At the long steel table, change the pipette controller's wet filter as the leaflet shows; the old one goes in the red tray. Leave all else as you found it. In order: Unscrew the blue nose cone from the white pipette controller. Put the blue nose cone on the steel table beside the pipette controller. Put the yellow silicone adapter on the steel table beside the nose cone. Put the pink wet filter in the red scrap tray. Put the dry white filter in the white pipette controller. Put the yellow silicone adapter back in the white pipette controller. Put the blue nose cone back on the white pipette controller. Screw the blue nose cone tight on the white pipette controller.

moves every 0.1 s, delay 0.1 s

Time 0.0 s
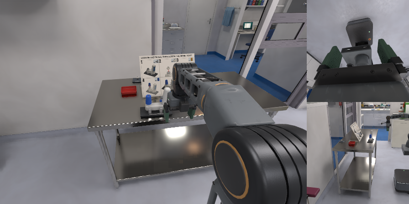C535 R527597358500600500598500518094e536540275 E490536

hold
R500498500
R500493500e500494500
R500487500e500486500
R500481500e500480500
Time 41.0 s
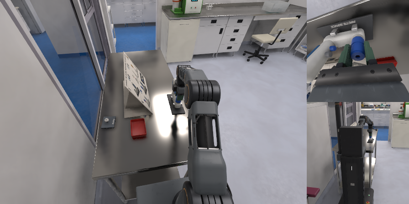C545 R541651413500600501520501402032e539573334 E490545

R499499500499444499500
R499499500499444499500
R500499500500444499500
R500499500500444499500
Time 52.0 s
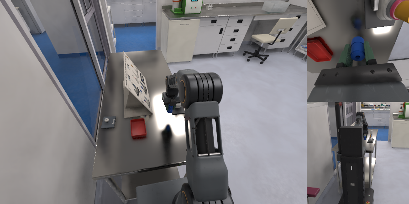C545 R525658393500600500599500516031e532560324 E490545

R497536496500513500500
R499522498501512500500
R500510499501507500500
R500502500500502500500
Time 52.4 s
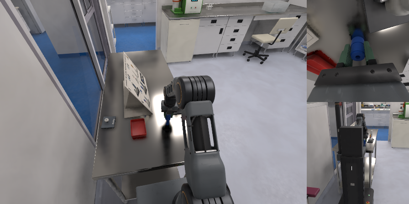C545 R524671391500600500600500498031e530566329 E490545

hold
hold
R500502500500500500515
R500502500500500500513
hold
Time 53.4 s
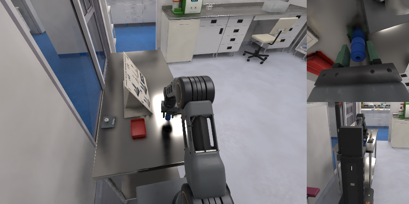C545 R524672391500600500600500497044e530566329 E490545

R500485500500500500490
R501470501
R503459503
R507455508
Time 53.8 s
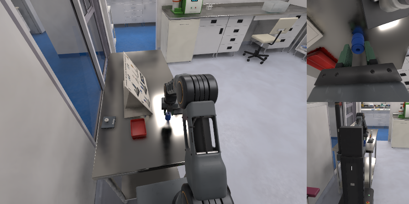C545 R524663392500600500600500497034e531563326 E490545

R514456517
R521460526
R527471533
R531482537
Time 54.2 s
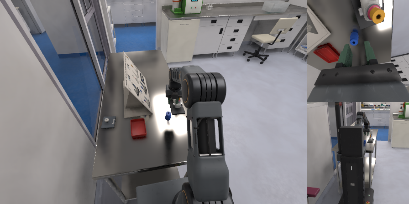C545 R531645400500600500600500497034e534559323 E490545

R527496533
R520506524
R510507513
R503503504
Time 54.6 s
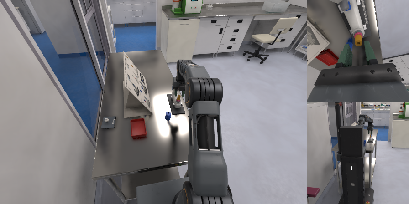C545 R541644412500600500600500497034e538569331 E490545

hold
hold
R500511500
R500521500
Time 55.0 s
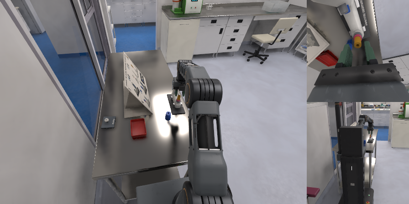C545 R541644413500600500600500497034e539570332 E490545

R500522500
R500516500
R500509500
R500503500
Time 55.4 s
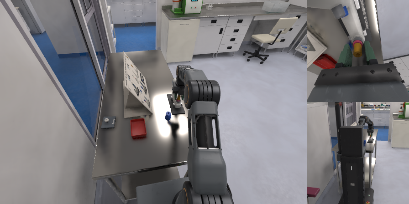C545 R541653413500600500600500497034e539573334 E490545

hold
hold
hold
R500500500500500500466
hold
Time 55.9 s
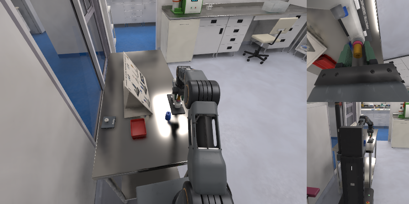C545 R541653413500600500600500497034e539573334 E490545

hold
hold
hold
hold
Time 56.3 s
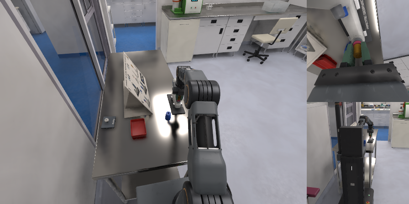C545 R541653413500600500600500497019e539573334 E490545

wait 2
R500494500
R500487499
R501481495
R502480489
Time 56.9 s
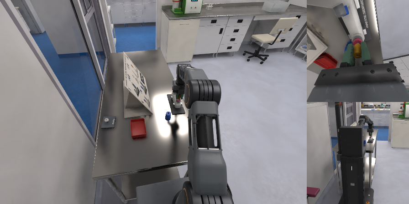C545 R541649412500600500600500497019e539572333 E490545

R504489479
R506503469
R507520467
R506532469
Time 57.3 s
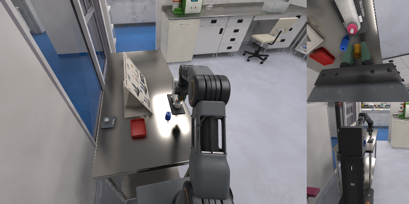C545 R543647402500600501600500497019e539563327 E490545

R505540474
R504543479
R503544484
R502541489
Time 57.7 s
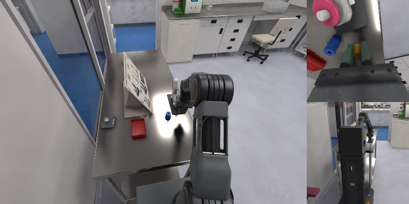C545 R545665391500600500600500497019e540562326 E490545

R501531494
R500519498
R500509500
hold
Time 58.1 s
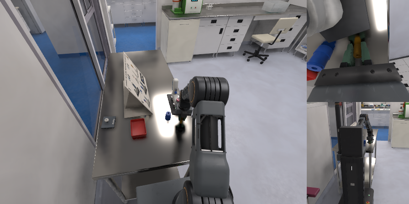C545 R546676389500600500600500497019e541567330 E490545

hold
R500501500500500500515
R500501500500500500511
hold
hold
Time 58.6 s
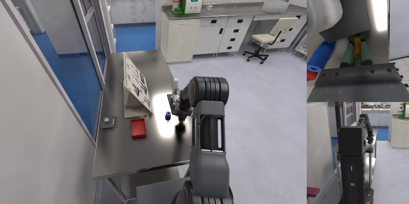C545 R546676389500600500600500497021e541567330 E490545

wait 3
R500500500
hold
hold
R500486500500500500508
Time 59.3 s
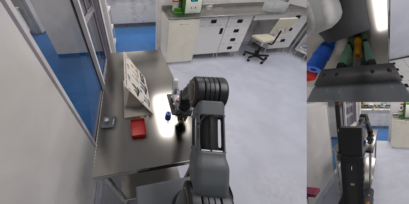C545 R546677389500600500600500497030e541567330 E490545

R500472501
R499460503
R498455508
R497454518
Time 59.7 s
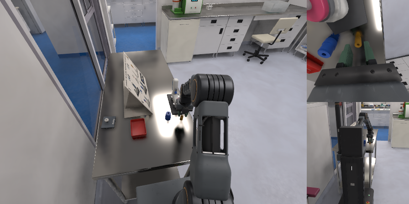C545 R546664390500600501600500497036e541562326 E490545

R495459527
R493469538
R492480543
R493495536
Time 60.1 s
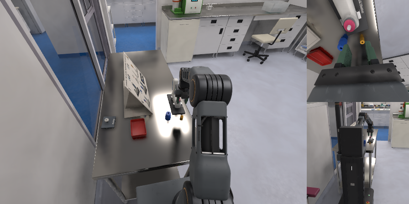C545 R543647403500600500600500497038e540562326 E490545

R495506525
R497508513
hold
hold
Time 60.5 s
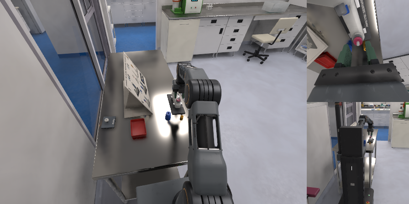C545 R541649413500600500600500497038e539572333 E490545

hold
R501509501
R501517501
R501518500
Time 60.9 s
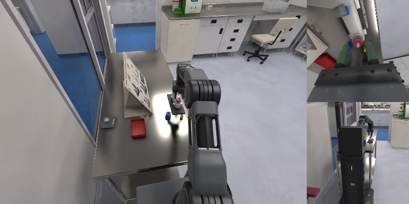C545 R541651413500600500600500497038e539572334 E490545

R500514499
R500508499
hold
hold
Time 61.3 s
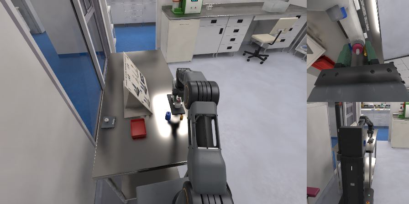C545 R541656413500600500600500497038e539575335 E490545

hold
R500500500500500500462
hold
hold
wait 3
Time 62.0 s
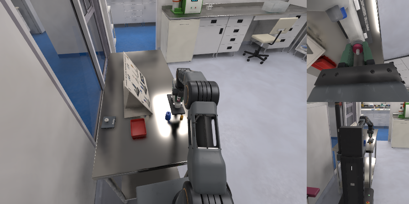C545 R541656413500600500600500497025e539575335 E490545

hold
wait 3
R500493500
R499486499
R494485491
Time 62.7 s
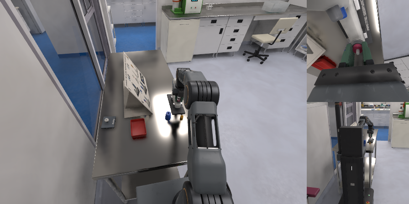C545 R541655413500600500600500497024e539574334 E490545

R486490482
R474496473
R465500468
R461504467
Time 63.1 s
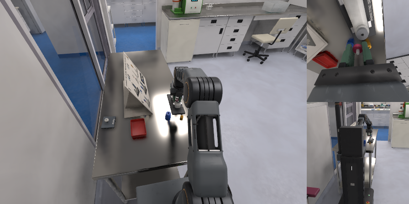C545 R535651406500600501600500497024e536566329 E490545

R459506467
R457508469
R456509472
R455509473
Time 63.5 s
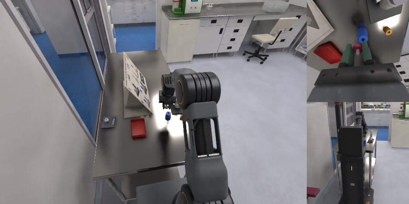C545 R518653391500600501600500497024e528558321 E490545

R455509474
R455510475
R454511476
R454513477
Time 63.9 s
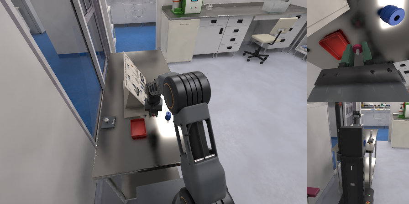C545 R498658380500600500600500497024e519556317 E490545

R456513479
R464514483
R472514488
R485509494
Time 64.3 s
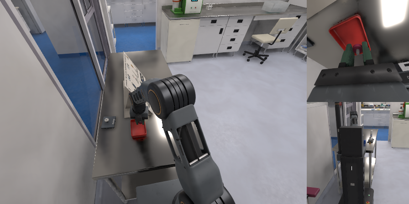C545 R480663371500600500600500497024e510558315 E490545

hold
hold
hold
hold
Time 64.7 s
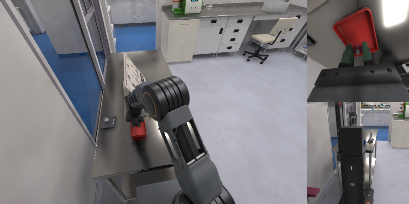C545 R476666369500600500600500497024e508560315 E490545

hold
R502511501
R503522502
R503523502
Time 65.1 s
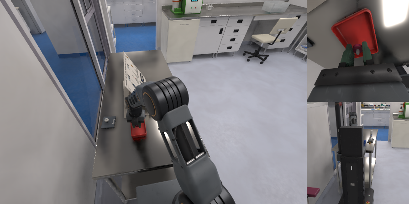C545 R477669370500600500600500497024e508560316 E490545

R502516501
R501508500
hold
R500501500
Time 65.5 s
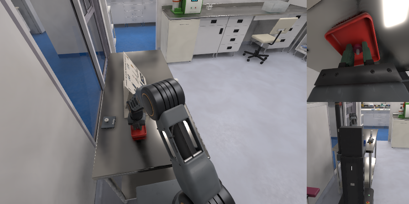C545 R478674370500600500600500497024e506564319 E490545

hold
R500501500500500500514
R500501500500500500512
hold
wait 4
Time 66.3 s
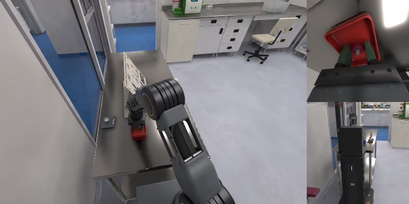C545 R478675370500600500600500497036e506564319 E490545

hold
R495487498
R489474496
R476470494500500500506
R465474492
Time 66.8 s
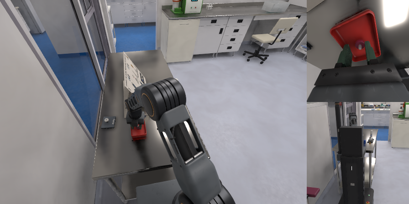C545 R475669369500600500600500497036e507561317 E490545

R456481492
R453487495
R453492499
R452496503500500500497
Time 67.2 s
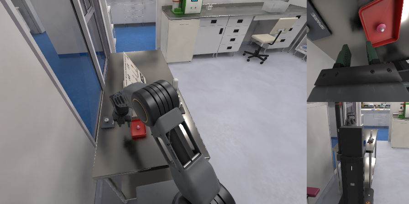C545 R458660366500600500600500497042e500562313 E490545

R453499509
R455502515
R459506523500500501507
R464509529
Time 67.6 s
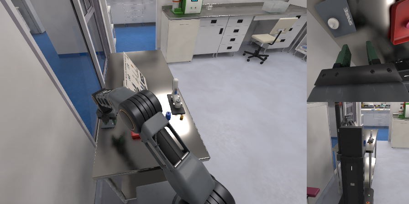C545 R438659370501600500600499497042e490574315 E490545

R476512528
R487513522
R495509513
hold
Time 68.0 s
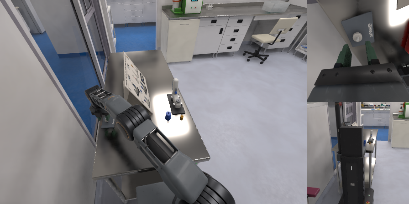C545 R426664381500600500600500497039e483596322 E490545

hold
hold
hold
hold
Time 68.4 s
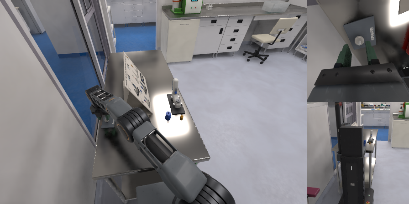C545 R426665382500600500600500497039e483598322 E490545

R502507501
R504515502
R504518502
R502515501
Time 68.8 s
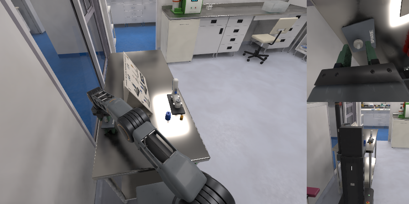C545 R427669383500600500600500497039e483599323 E490545

R500509500
R500503500
hold
hold
R500499500500500500462
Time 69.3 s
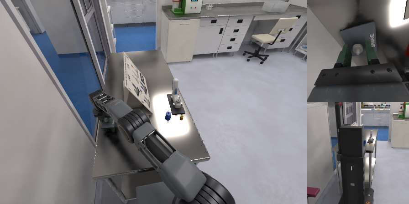C545 R427672383500600500600500497039e483601323 E490545

hold
hold
hold
hold
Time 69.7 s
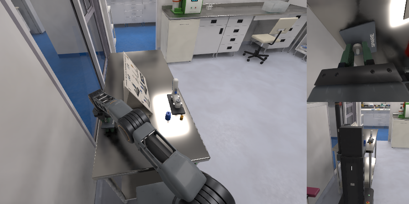C545 R427672383500600500600500497024e483601323 E490545

hold
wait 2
R500494500
R500488500
R500484498
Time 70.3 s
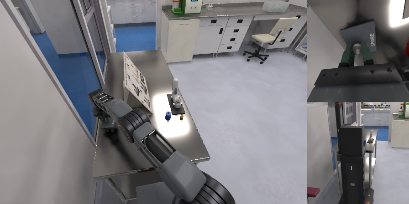C545 R427670383500600500600500497023e483601323 E490545

R501484495
R504484486
R509485476
R519486472
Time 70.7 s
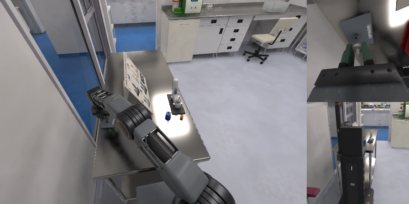C545 R428663378500600500600500497023e484592321 E490545

R529489475
R538492482
R544493488
R548492494
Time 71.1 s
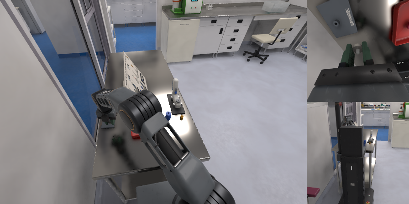C545 R442659369499600501600501497023e491572315 E490545

R551491499
R553491503
R553491506
R553492509
